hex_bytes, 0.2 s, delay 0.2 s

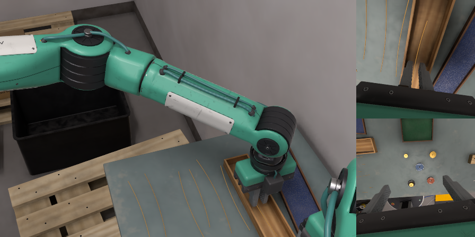R 191 544 232, 0 100 0, 40 0 -92, 110. L 172 769 537, 0 100 1, 94 -1 34, 13. Camera 800, 0 70 71, 100 0 0

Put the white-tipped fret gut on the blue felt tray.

80080080080080080000080F8028397FF80A7F6E14
